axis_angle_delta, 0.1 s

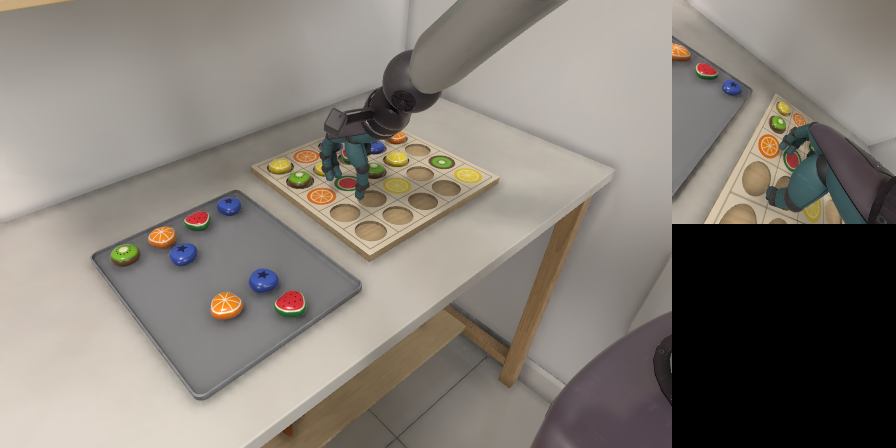R 607 57 815, 1 0 -100, 100 7 1, 56, tips 15 11 124, 24 82 126, 6 82 126, -10 41 65, -21 40 59. Camera 53 424 1256, 66 -41 -62, -53 -85 0

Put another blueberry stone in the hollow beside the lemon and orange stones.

position: -2.3 5.4 0.0; rotation: 0.00 0.01 1.00 12.5; gripper: 5.6; thumb: 0.0 0.0 0.0; index: 0.0 0.0 0.0; middle: 0.0 0.1 0.0; ring: 0.0 0.0 0.0; little: 0.0 0.0 0.0
